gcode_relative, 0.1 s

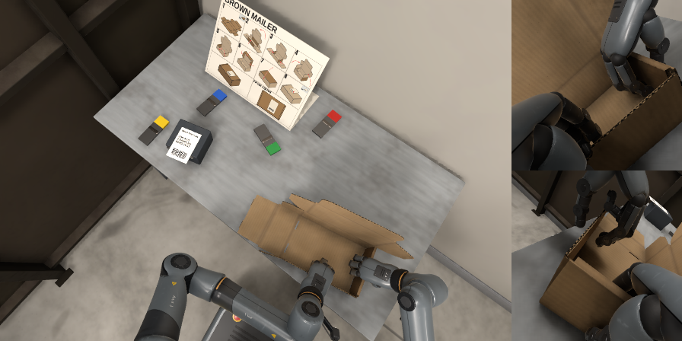R 517 -144 822, -1 0 -100, 0 100 0, 3, tips 17 44 121, 25 63 124, 6 64 122, -14 65 119. L 441 -21 853, 6 1 -100, -100 4 -6, 27, tips 17 -24 123, 25 -68 124, 6 -67 124, -13 -40 67. Base. Camera 360 163 1827, 28 14 -95, 49 -87 1

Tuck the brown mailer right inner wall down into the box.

T1 G91 G1 X0.0 Y0.0 Z0.0 A0.0 B0.0 C0.0 S0.0
T2 G91 G1 X0.0 Y0.0 Z0.0 A0.0 B0.0 C0.0 S20.7
T2 M100 (index) -0.1 1.3 0.0
T2 M100 (middle) 0.0 1.2 0.0
